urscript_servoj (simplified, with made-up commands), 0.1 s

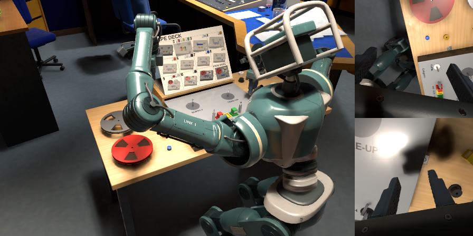R joints 101 76 -93 123 -83 95 37, 359 -315 120, 0 0 -100, 20 -98 0, 44. L joints 147 54 -108 94 -54 116 93, 369 299 374, 0 0 -100, 76 -65 0, 110. Torso joints 265. Base. Camera -332 768 838, 62 -52 -59, -65 -76 -2
right: servoj([1.7701, 1.3178, -1.6218, 2.1509, -1.4468, 1.6625, 0.6377])
right: rq_move(153)
left: servoj([2.5583, 0.9394, -1.8896, 1.6407, -0.9511, 2.0214, 1.6189])
left: rq_move(0)
set_torso([0.265])
set_base([0.000, 0.000, 0.0000])

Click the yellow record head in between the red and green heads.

right: servoj([1.7312, 1.4210, -1.6310, 2.0830, -1.5017, 1.6525, 0.6732])
set_base([0.000, 0.000, 0.0001])
